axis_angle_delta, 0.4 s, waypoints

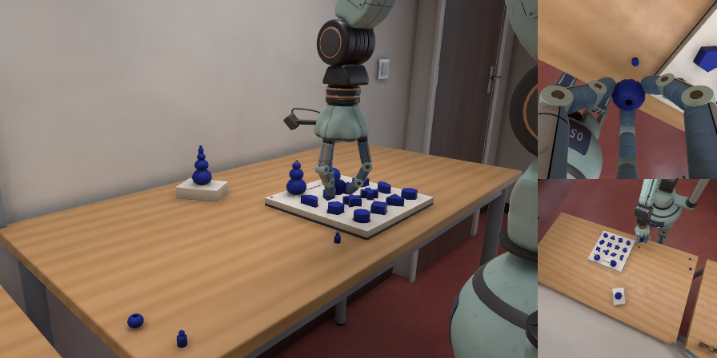R 327 -30 120, 0 1 -100, 5 -100 -1, 29, tips 0 -22 146, 21 12 146, -18 10 147. Base. Camera -130 612 365, 67 -68 -29, -71 -70 0

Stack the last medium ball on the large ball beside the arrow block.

position: 10.1 -12.5 2.7; rotation: -0.86 0.50 -0.11 0.3; gripper: 1.4; thumb: 0.0 0.8 -0.3; index: -1.0 -0.6 -0.4; middle: 1.1 -0.6 -0.5
base: 0.0 0.0 0.0
